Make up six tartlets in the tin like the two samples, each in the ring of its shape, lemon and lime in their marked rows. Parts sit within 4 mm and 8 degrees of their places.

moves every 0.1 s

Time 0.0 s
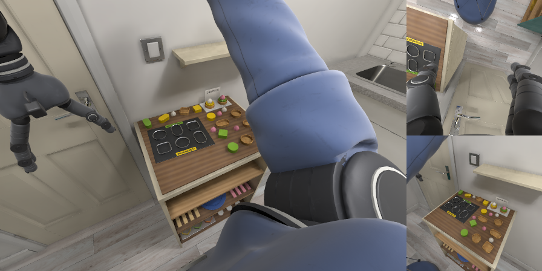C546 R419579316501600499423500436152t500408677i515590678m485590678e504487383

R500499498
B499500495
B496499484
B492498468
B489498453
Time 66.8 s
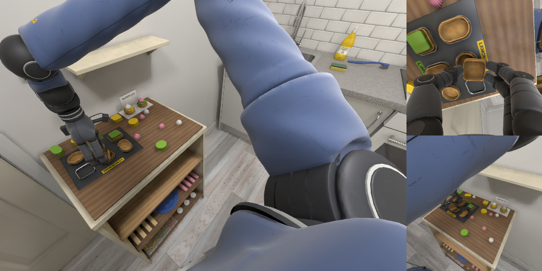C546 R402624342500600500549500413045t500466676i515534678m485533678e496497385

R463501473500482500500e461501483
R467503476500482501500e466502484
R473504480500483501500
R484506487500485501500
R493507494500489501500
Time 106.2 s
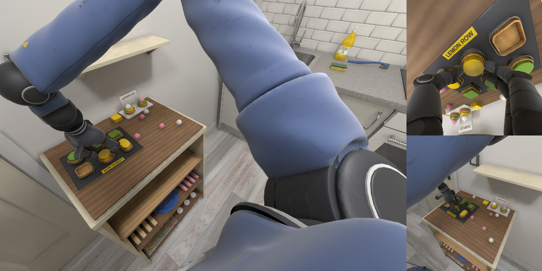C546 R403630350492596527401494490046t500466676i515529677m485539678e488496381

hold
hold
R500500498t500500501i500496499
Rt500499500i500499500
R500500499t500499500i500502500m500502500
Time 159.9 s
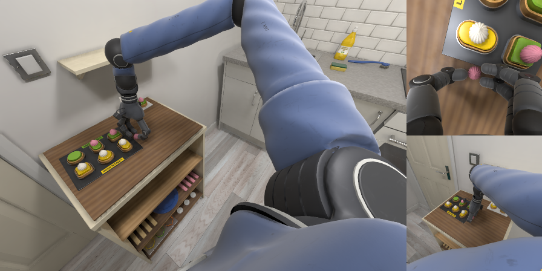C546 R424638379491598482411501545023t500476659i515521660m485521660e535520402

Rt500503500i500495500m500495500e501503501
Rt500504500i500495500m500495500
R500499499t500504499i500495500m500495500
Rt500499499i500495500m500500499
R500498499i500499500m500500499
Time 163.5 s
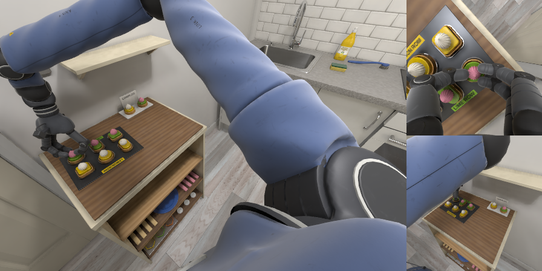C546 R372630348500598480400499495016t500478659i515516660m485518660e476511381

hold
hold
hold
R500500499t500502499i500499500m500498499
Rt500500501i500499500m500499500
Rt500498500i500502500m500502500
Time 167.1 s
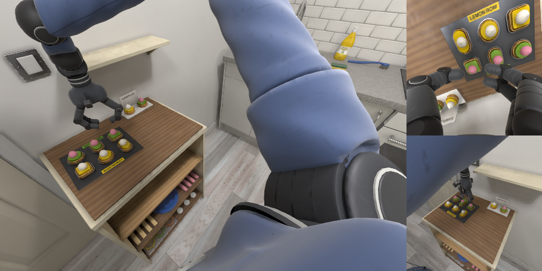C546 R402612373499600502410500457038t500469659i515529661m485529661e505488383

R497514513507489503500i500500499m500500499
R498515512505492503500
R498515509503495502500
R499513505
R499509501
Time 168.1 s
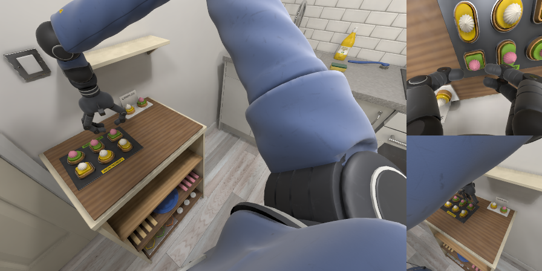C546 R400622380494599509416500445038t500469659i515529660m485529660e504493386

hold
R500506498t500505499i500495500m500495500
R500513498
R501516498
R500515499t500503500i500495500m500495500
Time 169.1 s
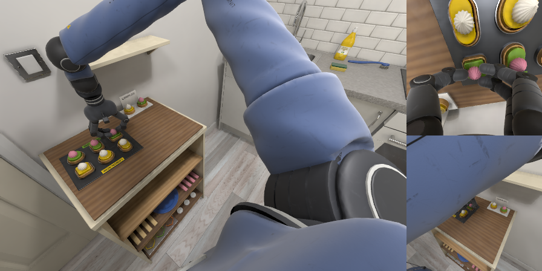C546 R400631379495599509416500445018t500478659i515518660m485518660e502498388

Rt500501500i500495500m500495500
R500498499t500500499i500499499m500499499
R500497499t500502498i500498499m500498499
R500495497
R500493495t500504499i500497499m500497499e499496498
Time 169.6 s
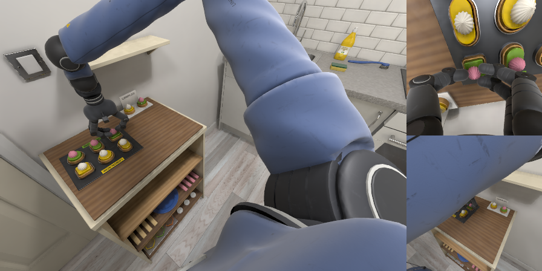C546 R400630379494599509416500445017t500478658i515517660m485517660e502498387

hold
R500498497
hold
R500500499
hold
hold
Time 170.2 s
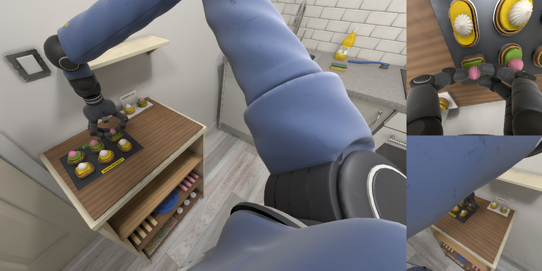C546 R400630379495599509416500445017t500478659i515517661m485517661e502497387

R500500499
R499502500
R499503500
hold
R500499498
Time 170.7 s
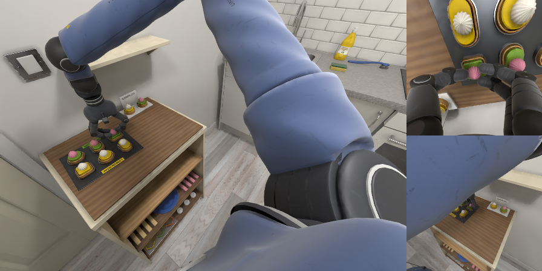C546 R400631379495599509416500445017t500478659i515517660m485517660e502498387

hold
hold
hold
R500500499t500502499i500498499m500498499
Rt500501500i500499500m500499500
Rt500498500i500502500m500502500
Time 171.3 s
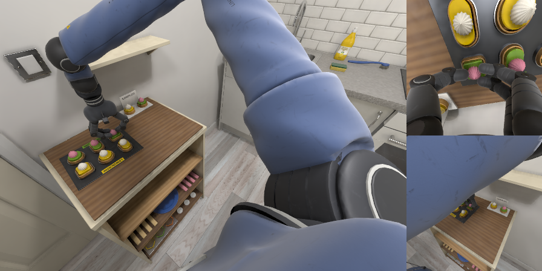C546 R400631379494599509416500445017t500478659i515517661m485517660e502498387

Rt500497500i500503500m500503500
R500496499t500496500i500505500m500505500
R500492498t500492500i500509500m500509500
R500486498t500489500i500514500m500513500
R500481498t500492500
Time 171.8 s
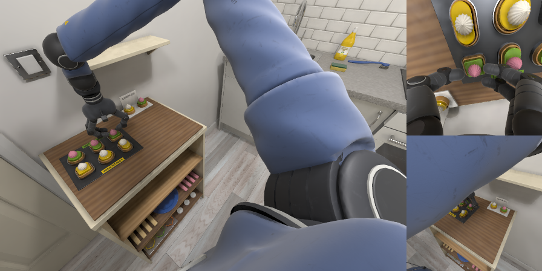C546 R400628379494599509416500445038t500468659i515529661m485529661e502496387

R499476498i500507500
R499472496e503486493
R497465489e502480490
R495460481e500478488
R492460472e496480487
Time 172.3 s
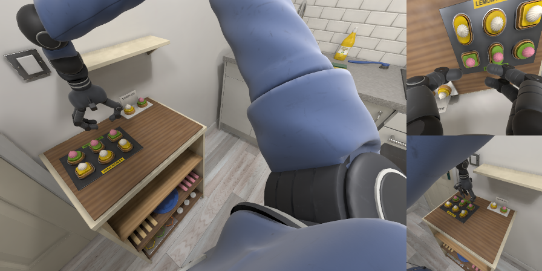C546 R399611373494599509416500445045t500465659i515533661m485533661e505487383

R491466467e492483486
R490473465e490486487
R491479466e489489488
R493485471e490493491
R495491480e492496495
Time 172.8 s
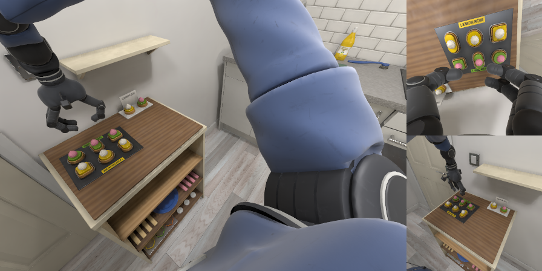C546 R395599358495599509416501445045t500465659i515533661m485533661e500478376

R497495489
R499497495
hold
R500498499
hold
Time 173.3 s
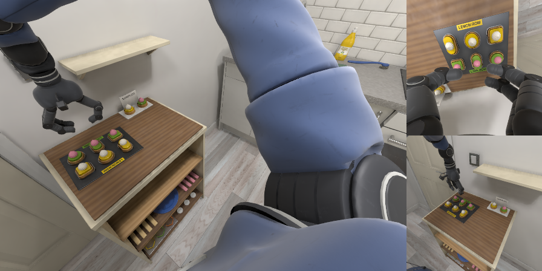C546 R394599356495599509416500445045t500465659i515533661m485533661e499478375

hold
hold
hold
hold
hold
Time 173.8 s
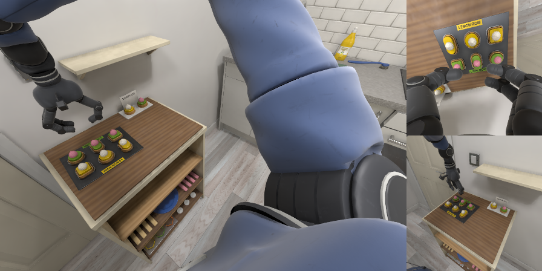C546 R394599356495599509416500445045t500465659i515533661m485533661e499478375

done
